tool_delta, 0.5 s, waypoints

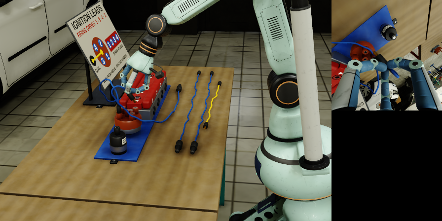R -149 571 1395, -46 88 -12, -83 -48 -28, 3, tips 0 -9 129, 10 2 134, -10 1 134. Base. Camera 770, -1 42 91, 100 3 0

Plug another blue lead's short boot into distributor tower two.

R427506493451528462497t500503499i485495489m515496489 B500500500
